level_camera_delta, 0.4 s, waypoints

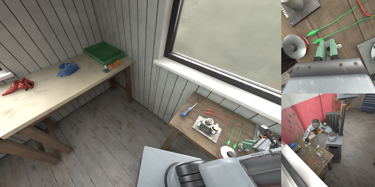R 594 628 169, -26 84 48, 88 0 47, 13. Base. Head 12 49. Camera 1476, 0 75 66, 100 0 0

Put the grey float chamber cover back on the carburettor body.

R496483503501501498487 B500500500
